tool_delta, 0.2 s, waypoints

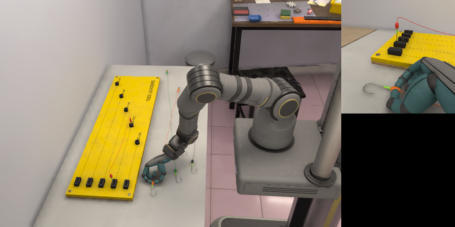R -101 934 770, -11 72 -68, -99 1 17, 0, tips 15 29 90, 16 47 91, 6 36 58. Base. Camera 935, -3 63 78, 100 4 0

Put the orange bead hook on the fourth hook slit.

R509501490500500500501t500503500i500498499m500500497 B500500500
